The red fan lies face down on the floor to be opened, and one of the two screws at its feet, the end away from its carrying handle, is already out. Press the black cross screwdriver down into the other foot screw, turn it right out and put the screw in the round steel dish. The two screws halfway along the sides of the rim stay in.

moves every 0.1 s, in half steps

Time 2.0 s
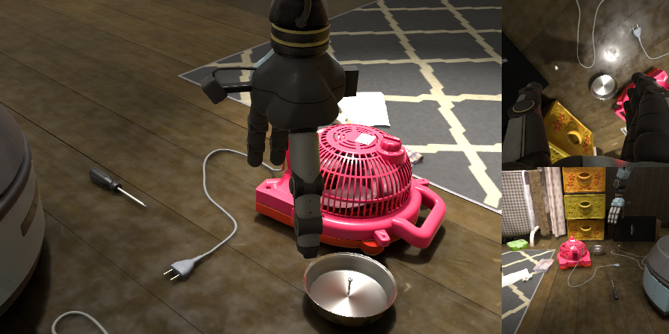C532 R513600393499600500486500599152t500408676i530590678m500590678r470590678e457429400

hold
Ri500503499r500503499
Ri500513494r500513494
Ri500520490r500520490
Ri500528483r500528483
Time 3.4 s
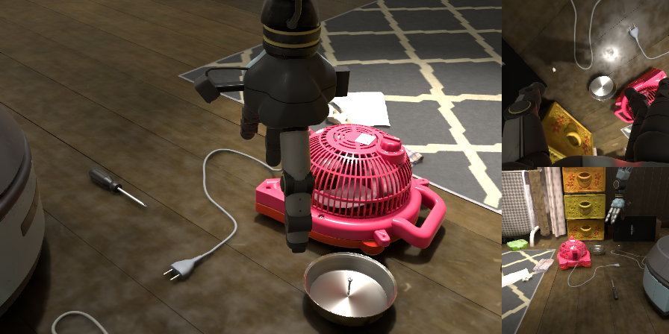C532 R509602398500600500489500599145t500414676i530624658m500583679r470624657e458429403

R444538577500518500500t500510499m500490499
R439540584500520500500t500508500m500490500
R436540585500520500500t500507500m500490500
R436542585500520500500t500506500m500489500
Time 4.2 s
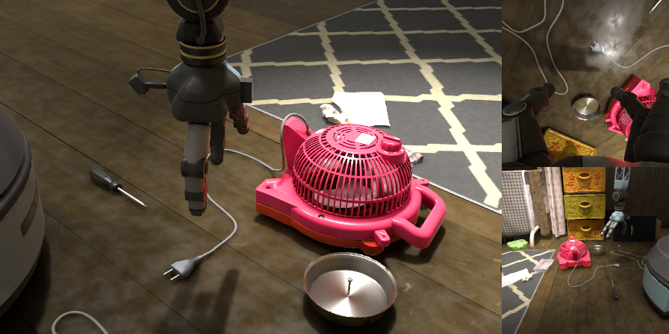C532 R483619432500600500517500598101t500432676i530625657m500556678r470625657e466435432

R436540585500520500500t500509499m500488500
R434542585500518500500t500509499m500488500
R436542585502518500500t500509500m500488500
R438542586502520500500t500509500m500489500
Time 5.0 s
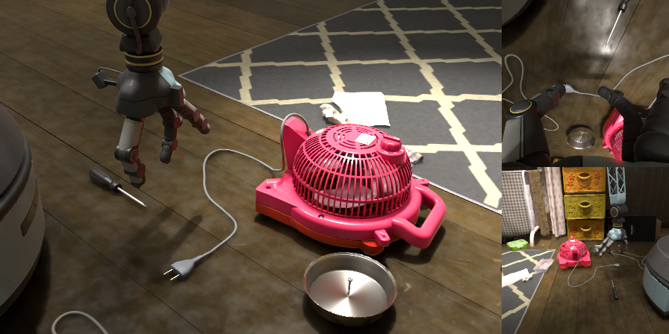C532 R457636469500600500545500589057t500453676i530625657m500533678r470625657e468452465

R456542596500520500500t500512500
R458540597500520500500t500503500m500494499
R452540595500518500500t500511497i500495504m500480494r500495504
R444540587502518500500t500502500i500501500m500501500r500501500
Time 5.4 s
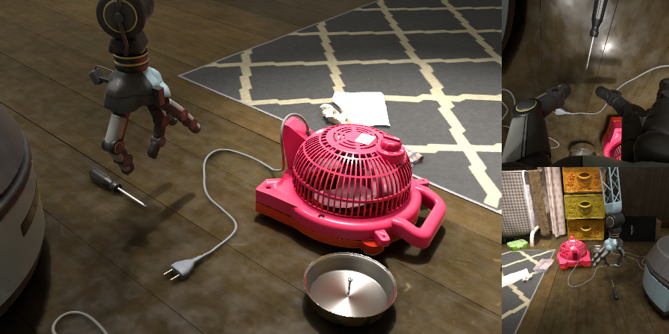C532 R448645489500600499558501582040t500462675i530624658m500525676r470624658e464461484

R433540581502518500500i500501499m500505501r500501499e485550554
R425540572500518498500t500501501m500511503e483554552
R423538570500518498500
R424536566502518500500
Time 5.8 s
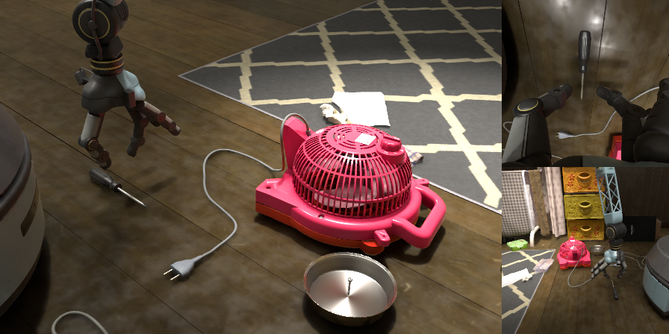C532 R433654505500600499568500573042t500465676i530624657m500531678r470624657e460472497

R438528553502514500500
R454520536500510500500
R476510521
hold
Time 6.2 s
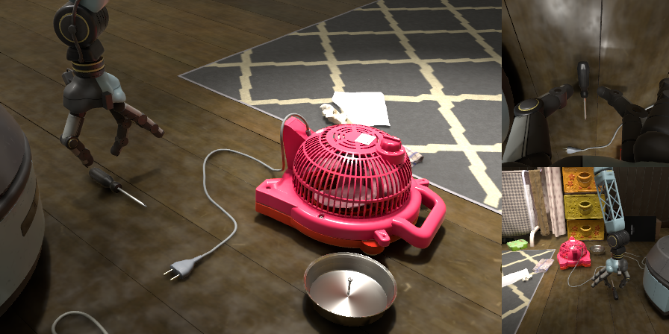C532 R423658513500600499574501567042t500466676i530624657m500531678r470624657e456478504

R500500502502500500500
hold
hold
R500504500500498500500
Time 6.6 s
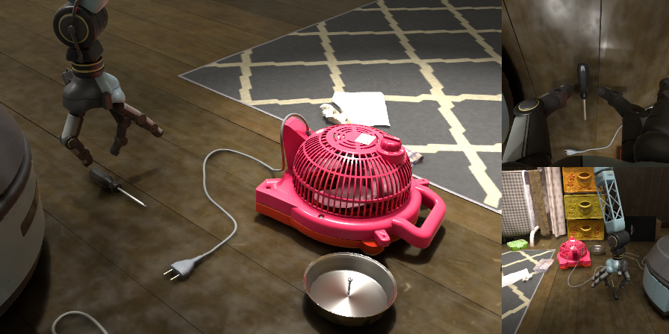C532 R423658513500600500574500567042t500466676i530624657m500532678r470624657e457479503

R498512500500496500500
R498522501500494500500
R497534503500490500500
R497540503500490500500
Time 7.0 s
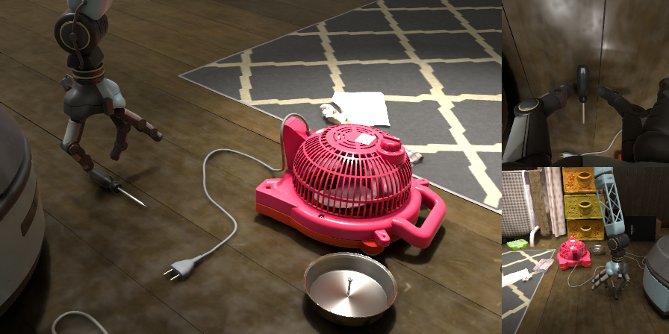C532 R422663514500600500571500571042t500466676i530624657m500532678r470624657e456483505

R498542501500492500500
R500536500
R498530500
R500522500
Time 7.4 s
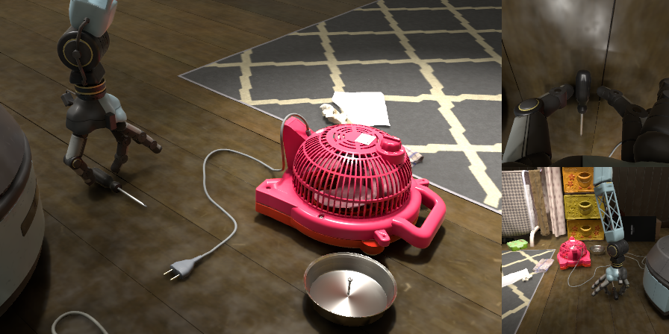C532 R422671514500600500568501573042t500466676i530624657m500532678r470624657e455490507

R500516500
hold
R500502500
hold
Rt500503500m500497500
Rt500504500m500496500
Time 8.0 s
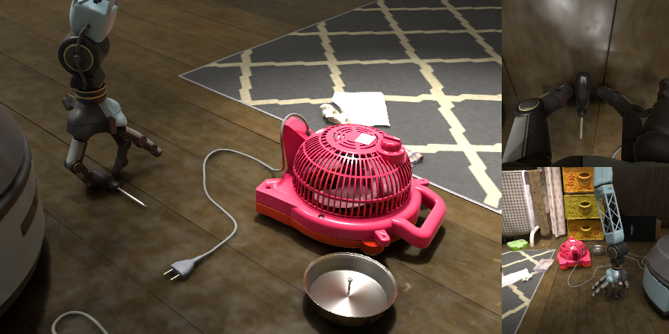C532 R422673514500600500568500573041t500467676i530624657m500531678r470624657e455492506

hold
Rt500504500m500496500
Rt500505500m500496500
Rm500496500
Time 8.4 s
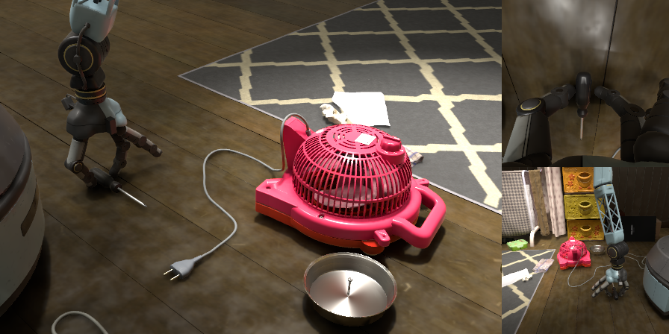C532 R422673514500600499568501573033t500470676i530624657m500526678r470624657e455492507

Rt500505500m500496500
Rt500505500m500496500
Rt500505500m500496500
Rt500505500m500496500
Rt500501500m500499500
Rt500508497i500497503m500490496r500497503
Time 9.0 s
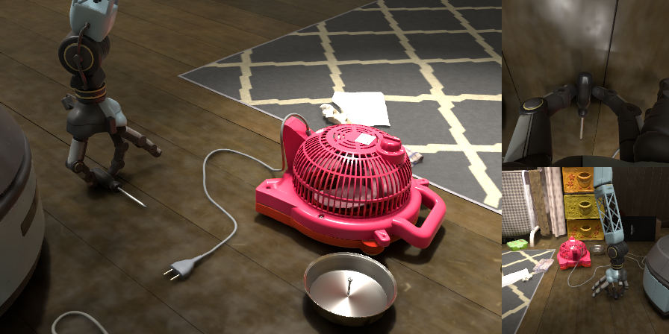C532 R421672514499600499568501573027t500472676i530624657m500522678r470624657e454492507

Rt500514495i500493506m500480492r500493506
Rt500518493i500493506m500475489r500493506
Ri500492506m500477490r500492506
Rt500517494i500492506m500477490r500492506
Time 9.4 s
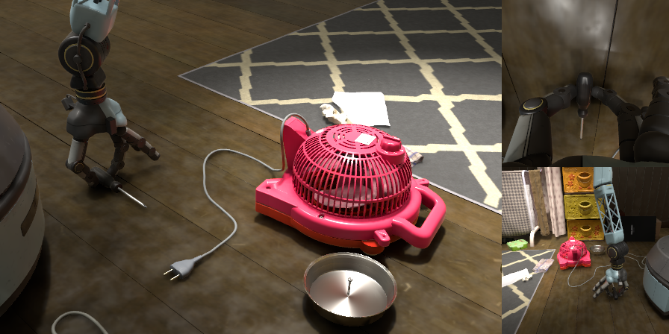C532 R422673514499600499568501573023t500474675i530617663m500520677r470617663e454492507

Ri500492506r500492506
Ri500492505r500492505
Ri500492505r500492505
Ri500492505r500492505e513508479
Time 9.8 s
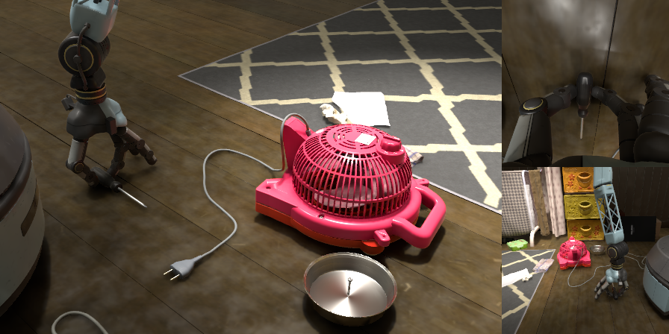C532 R422673514499600499568501573023t500474675i530607670m500520677r470607670e454492507

Ri500492505r500492505e524512462
Re524516459
R500502500e525516457
Re526520451
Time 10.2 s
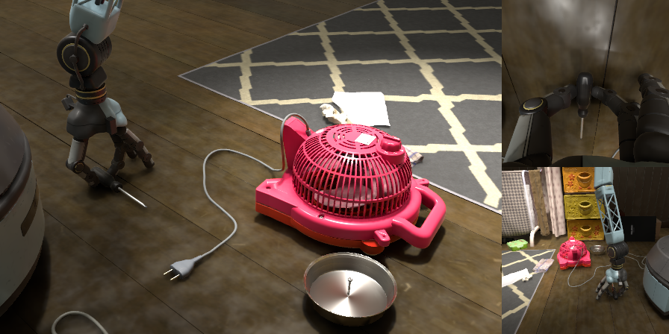C532 R422673514500600499568501573023t500474675i530600675m500520677r470600675e459494500

Re527520447
Re525524446
Re526522443
R500502498e525526440
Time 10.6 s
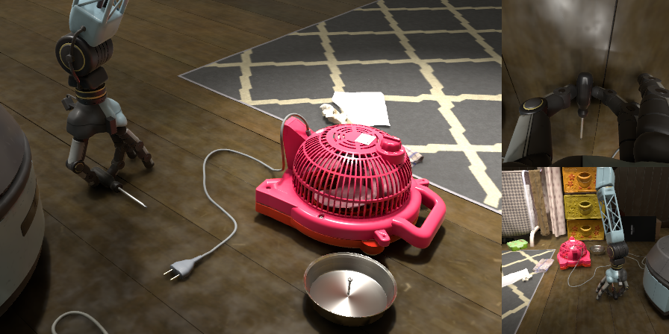C532 R422673514500600499568501573023t500474675i530599675m500520677r470599675e464497490

Re523528440
Re521530437
Re520532435
Re518534434
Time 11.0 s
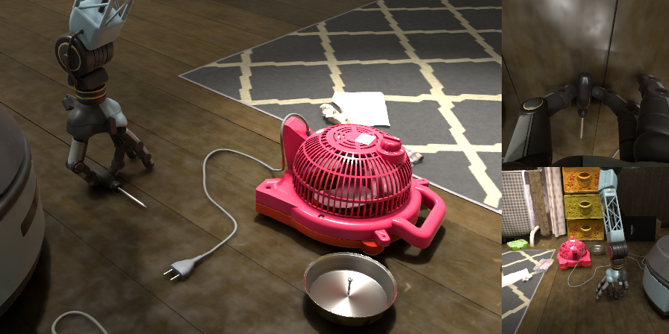C532 R422673514500600499568501573023t500474675i530599675m500520677r470599675e468503479

Re516534434
Re512540433
Re511540429
Re506544432
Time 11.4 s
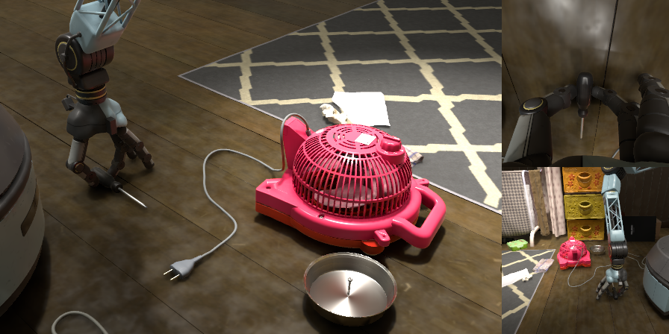C532 R422673514500600499568501573023t500474675i530599675m500520677r470599675e471509466

Re504544433
Re500548432
Re498548432
R499502498e494550433
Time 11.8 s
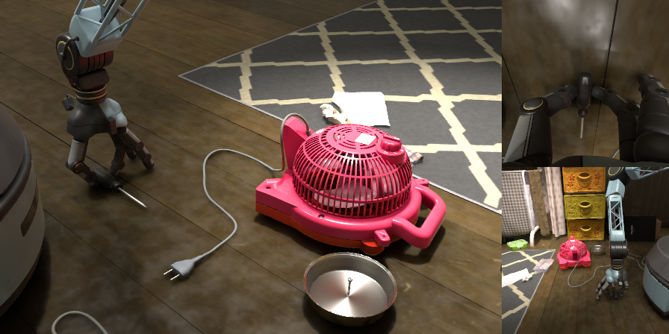C532 R422673514500600499568501573023t500474675i530599675m500520677r470599675e471518452

R500496498e497530444
R500486498504500501500e501508461
R503472497509500506500e509480455
R506460491517502514500e511468429
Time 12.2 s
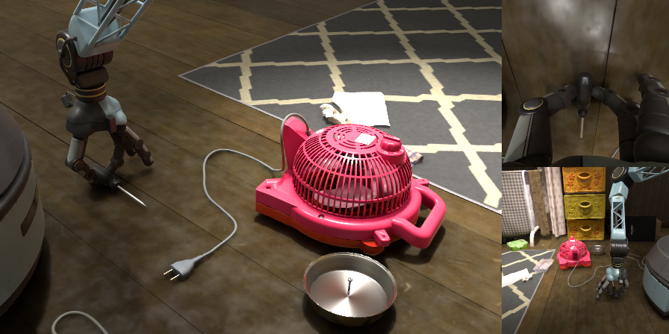C532 R422670514498600502568500573023t500474675i530599675m500520677r470599675e471520442

R513454487524504520500
R514458485527504523500
R514460485529504526500
R512462484530504528500
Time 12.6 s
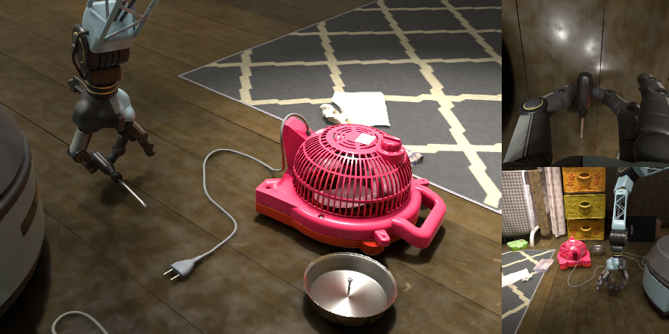C532 R424661511483596520570498571023t500474675i530599675m500520677r470599675e473512424

R512468486525502523500e505450456
R511478490517502514500e504462483
R505486495510502509500e505470505
R505490497508502508500e507466520
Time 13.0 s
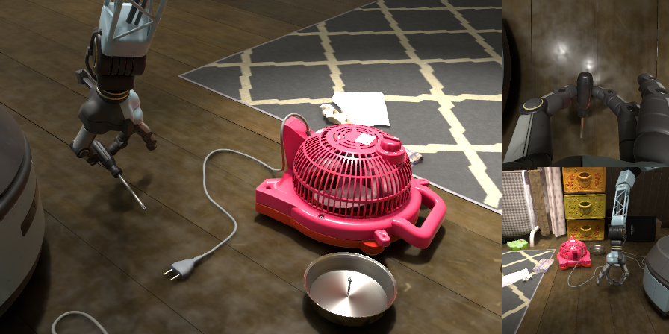C532 R426656510472590533572496570023t500474675i530599675m500520677r470599675e474503419

R503490497508500508500e508466527
R499492496508500508500e512452562
R497492495508500508500e511434606
R507488498509502506500
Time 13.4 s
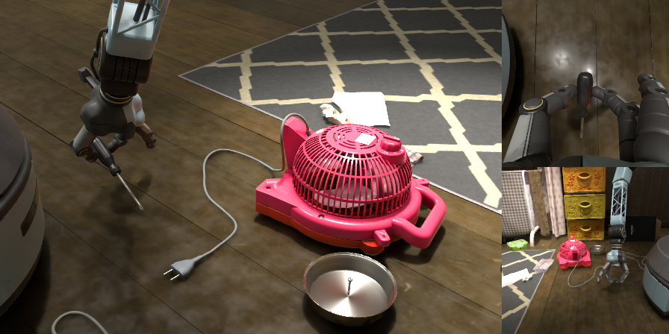C532 R425654509467586539572496569023t500474675i530599675m500520677r470599675e476494431

R513484497510502509500
R510480494514502512500
R506480493513500513500
R507480489517502514500e498494518
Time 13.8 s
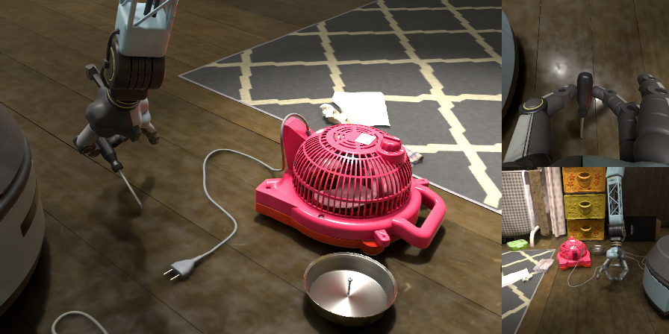C532 R428650508462580547574495568023t500474675i530599675m500520677r470599675e476483451

R508474492522502520500
R510472484527504523500
R512472484529504526500
R512476484531504526500
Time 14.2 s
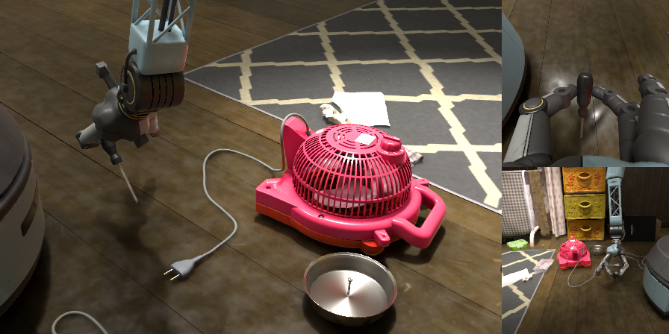C532 R430644505452564561576495565023t500474675i530599675m500520677r470599675e476485449

R512480486531502526500
R510484484531502526500
R510486486531504526500e496568456
R511488488531504526500e493576459
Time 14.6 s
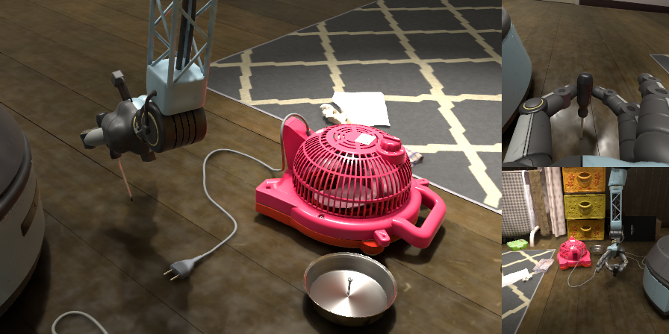C532 R432639503443540572578496563023t500474675i530599675m500520677r470599675e476496441

R511492488531504526500e490582458
R511496488531504526500e486588457
R511500488531506526500e480596456
R511506490531506526500e474600463
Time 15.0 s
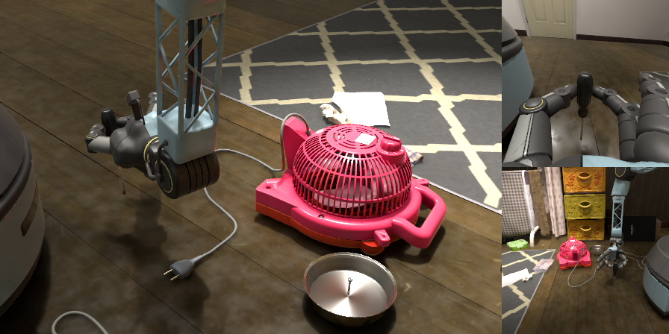C532 R434637500440512579580498560023t500474675i530599675m500520677r470599675e473513433

R508512492529504524500e470602472
R508520492526504521500e466598479
R509526488519504517500
R510528484512504511500
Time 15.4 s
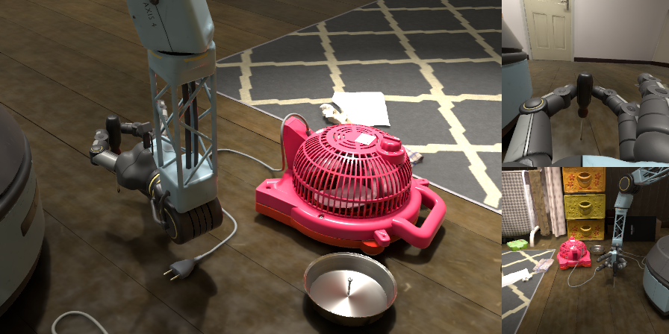C532 R436640498442489581581499558023t500474675i530599675m500520677r470599675e467533428

R515522479503502503500
R516522475493502496500
R516514475482502489500
R515508479475500484500
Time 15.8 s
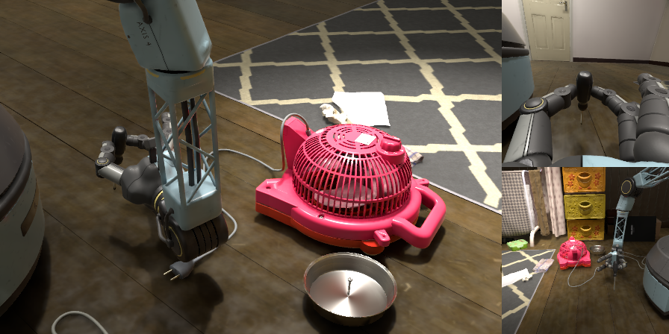C532 R439644493443492582582500557020t500475675i530599675m500518676r470599675e466534426

R512500484470500478500
R509498488469500476500
R506496491466500477500e531400526
R503496495466498477500
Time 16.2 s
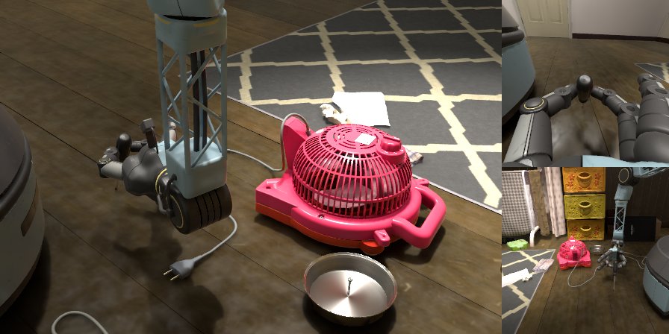C532 R441645490444519581582500557020t500475675i530599675m500518676r470599675e472516427

R502494499466498477500
R500496498466500477500
R500494500466500477500
R500494502467498475500
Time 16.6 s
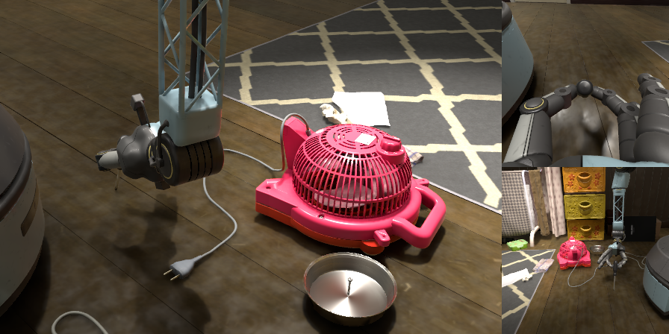C532 R442644490449545573582500557019t500476675i530599675m500518676r470599675e476497434

R499494504468498478500
R499494504468500478500
R497494503466500477500e498424543
R497494503466498477500
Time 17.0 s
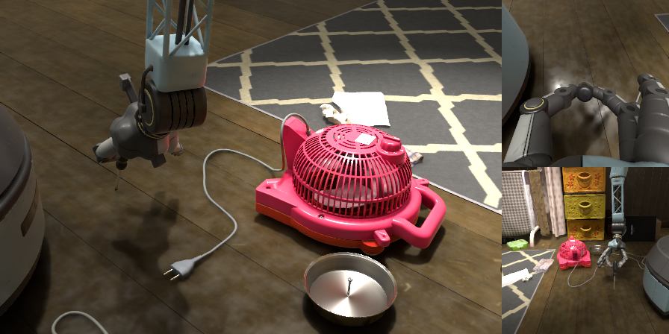C532 R442644490459568560582500557019t500476675i530599675m500518676r470599675e476481441

R497494503466498477500e493440535
R497494505468500478500e493446527
R497496503472500481500e494458525
R499498504477500484500e497472505
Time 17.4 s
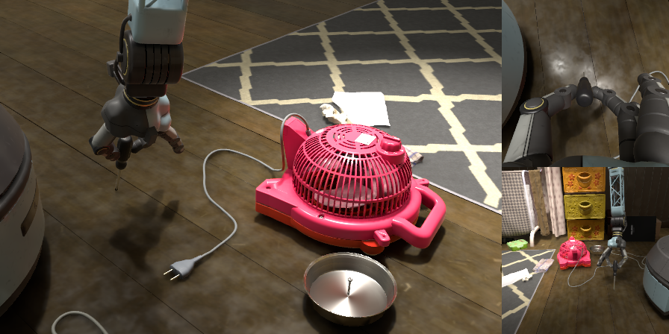C532 R441643491470585543582500557019t500476675i530599675m500518676r470599675e475470447

R497498503479500487500e498484489
R495496503482500489500e496482516
R497498503486498490500e491482555
R498500501488498491500e484480593
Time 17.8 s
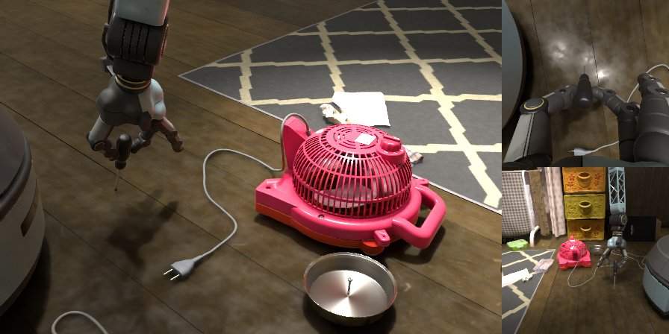C532 R441643491477592533582500557019t500476675i530599675m500518676r470599675e474466450

R500500502486500490500e476476616
R501498504486500490500
R501498504488500491500
R500500502489500493500
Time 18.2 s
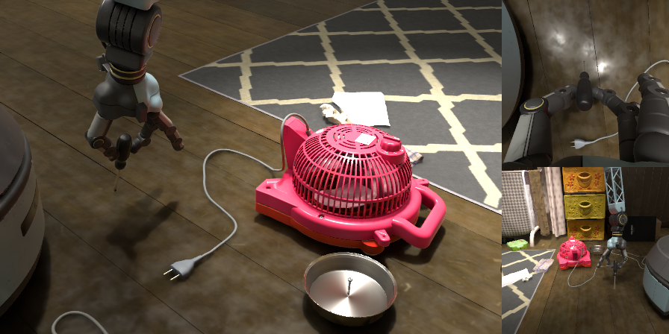C532 R441643491483596523582500557019t500476675i530599675m500518676r470599675e469462472

hold
R502500500
hold
hold
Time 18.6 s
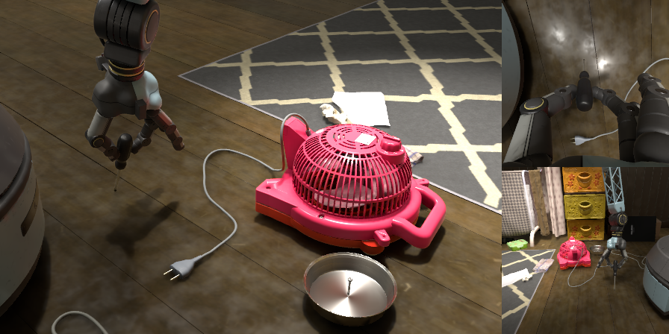C532 R441643491485597521582501557019t500476675i530599675m500518676r470599675e467461478

R500496500
R500490500500500498500
R500470500
R500454500498502500500e493454486
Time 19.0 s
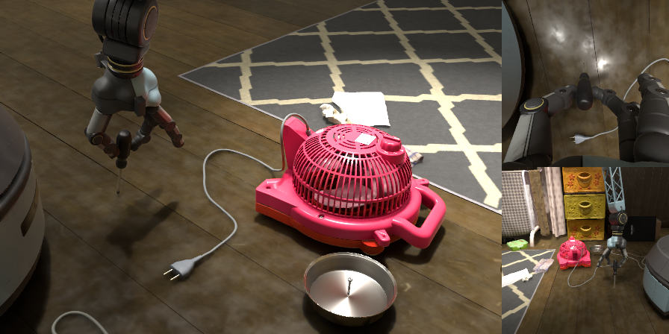C532 R441640491485597521582500557019t500476675i530599675m500518676r470599675e466458479

R511458505496516501500e497454477
R524468510491530502500e497464477
R545462519489536503500e499458463
R566450524489538503500
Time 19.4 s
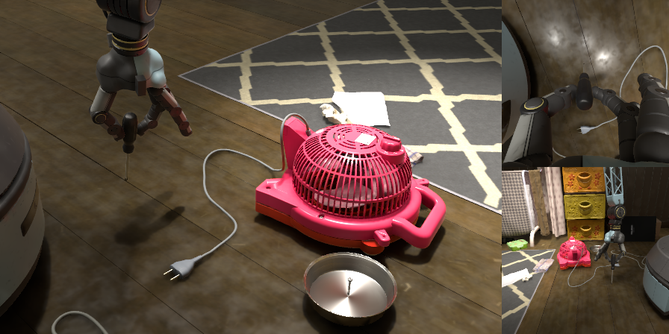C532 R446632493488598518591504542019t500476675i530599675m500518676r470599675e465449474

R581444532489538502500
R586448537491538502500
R590456544491538502500
R593468547492538500500e500490482
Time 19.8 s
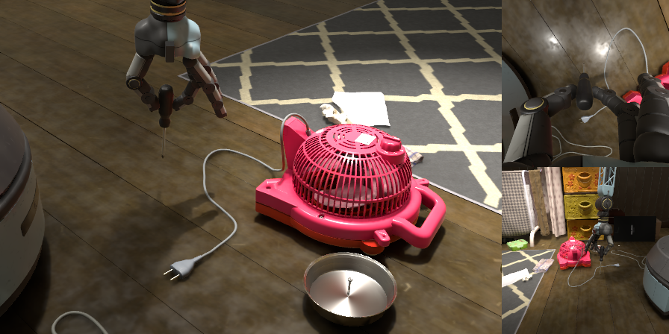C532 R461622500490599514598507518019t500476675i530599675m500518676r470599675e466441461

R594474554492538500500e499498506
R595478556492538500500e502508507
R597478557492538498500e504514507
R596480554493538496500e506522508
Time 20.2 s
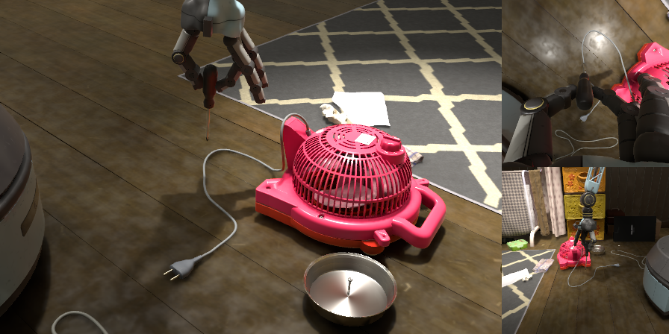C532 R484616512494599509599508486019t500476675i530599675m500518676r470599675e466442462

R596478554493538496500e504522515
R596480554493538496500e506530516
R595478556495538497500e504530526
R594482552495538497500e504536526
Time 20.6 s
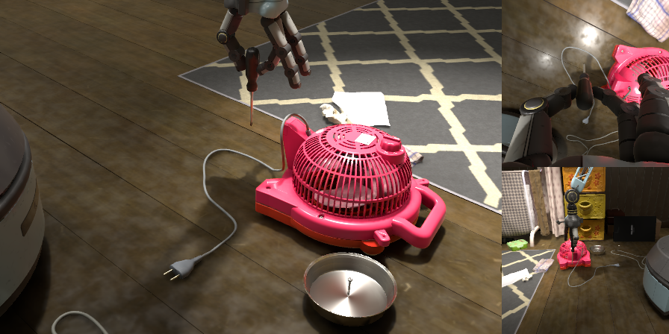C532 R504612524497600505591505458019t500476675i530599675m500518676r470599675e468449464

R596484544495538495500e507542522
R596496529493538494500i500499500m500479492r500499500
R593510508494538492500e511558515
R584524492496538493500e511560505
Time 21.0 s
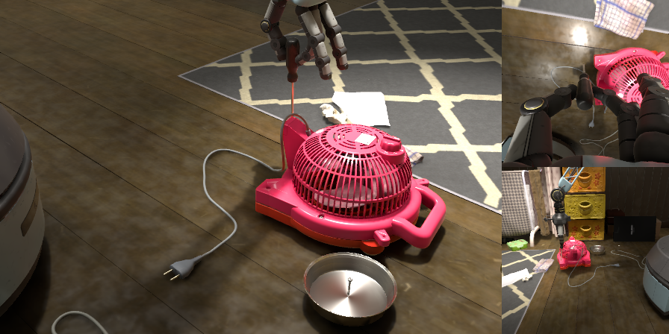C532 R524611530501600500576500435019t500476675i530598675m500518676r470598675e469459469

R566524481496538493500i500498501r500498501
R542516488498542493500
R520508495499562494500
R507504496501584494500
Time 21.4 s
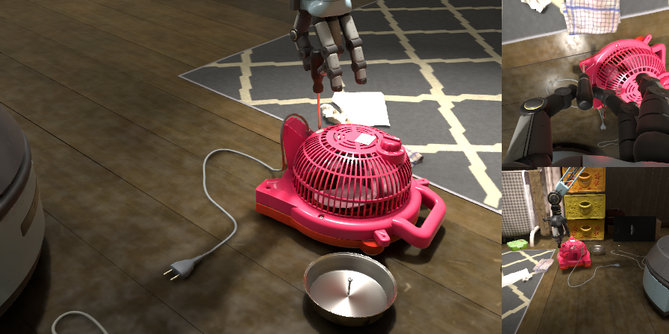C532 R534615528504600498555496416019t500476675i530597676m500518677r470597676e470466471

R500498500503594495500e485482536
R500498500505598495500
R500498500505598497500e487490538
R502498499505598497500
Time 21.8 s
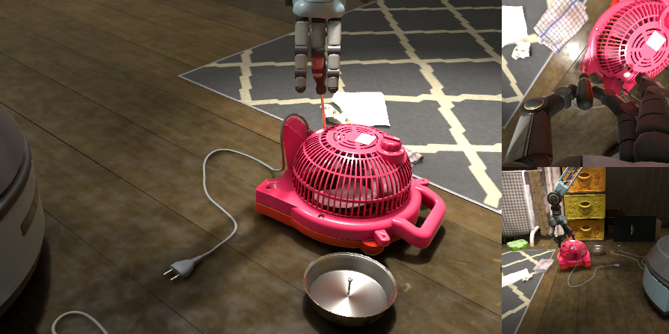C532 R535615527505600497480498402019t500476675i530596676m500518677r470596676e467464478

R500498500505596497500e483488537
R500500498503590497500
R500500502503584497500
R500500500503582497500
